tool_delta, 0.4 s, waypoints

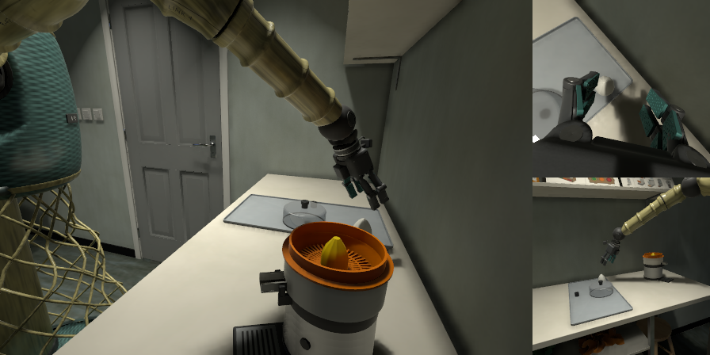R 283 216 618, 50 85 16, 30 1 -95, 78. Base. Camera 1233, 1 26 96, 100 -2 0

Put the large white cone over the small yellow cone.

R507459572506502491500 B500500500
